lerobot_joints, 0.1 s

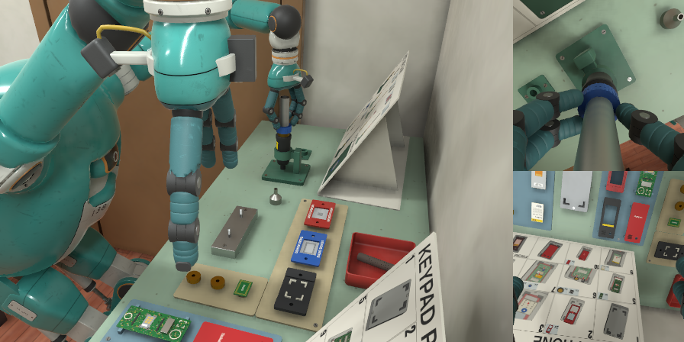R joints 165 35 98 54 52 111 30, 489 -490 357, 0 0 -100, 0 100 0, 126, tips 0 -75 146, 12 74 147, -12 74 147. L joints 141 68 -90 95 111 -92 99, 542 174 150, 1 0 -100, -72 -69 -1, 26, tips 0 24 145, 12 -21 146, -12 -18 141. Torso joints 295. Base. Camera 563 -793 552, -8 87 -49, 100 9 -1
{"right_j1.pos": 165.1, "right_j2.pos": 34.6, "right_j3.pos": 98.1, "right_j4.pos": 53.7, "right_j5.pos": 51.6, "right_j6.pos": 110.8, "right_j7.pos": 29.6, "right_grip.pos": 100, "right_thumb_x.pos": 0.0, "right_thumb_y.pos": -74.9, "right_thumb_z.pos": 145.6, "right_index_x.pos": 11.5, "right_index_y.pos": 73.7, "right_index_z.pos": 146.7, "right_middle_x.pos": -11.5, "right_middle_y.pos": 73.6, "right_middle_z.pos": 146.7, "left_j1.pos": 140.6, "left_j2.pos": 68.4, "left_j3.pos": -89.7, "left_j4.pos": 94.7, "left_j5.pos": 111.0, "left_j6.pos": -91.7, "left_j7.pos": 99.3, "left_grip.pos": 21, "left_thumb_x.pos": 0.0, "left_thumb_y.pos": 23.8, "left_thumb_z.pos": 145.3, "left_index_x.pos": 11.5, "left_index_y.pos": -20.9, "left_index_z.pos": 145.9, "left_middle_x.pos": -11.5, "left_middle_y.pos": -18.3, "left_middle_z.pos": 141.2, "t1.pos": 294.9, "forward.pos": 0.0, "left.pos": 0.0, "turn_left.pos": 0.0}

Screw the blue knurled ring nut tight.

{"right_j1.pos": 165.0, "right_j2.pos": 34.8, "right_j3.pos": 98.2, "right_j4.pos": 53.1, "right_j5.pos": 51.7, "right_j6.pos": 111.0, "right_j7.pos": 30.0, "right_grip.pos": 100, "right_thumb_x.pos": 0.0, "right_thumb_y.pos": -74.9, "right_thumb_z.pos": 145.6, "right_index_x.pos": 11.5, "right_index_y.pos": 73.6, "right_index_z.pos": 146.8, "right_middle_x.pos": -11.5, "right_middle_y.pos": 73.6, "right_middle_z.pos": 146.8, "left_j1.pos": 137.0, "left_j2.pos": 68.5, "left_j3.pos": -87.0, "left_j4.pos": 95.4, "left_j5.pos": 109.4, "left_j6.pos": -91.9, "left_j7.pos": 73.6, "left_grip.pos": 9, "left_thumb_x.pos": 0.0, "left_thumb_y.pos": 17.4, "left_thumb_z.pos": 143.6, "left_index_x.pos": 11.5, "left_index_y.pos": -19.3, "left_index_z.pos": 145.8, "left_middle_x.pos": -11.5, "left_middle_y.pos": -20.9, "left_middle_z.pos": 145.7, "t1.pos": 294.6, "forward.pos": -0.1, "left.pos": 0.1, "turn_left.pos": 0.0}
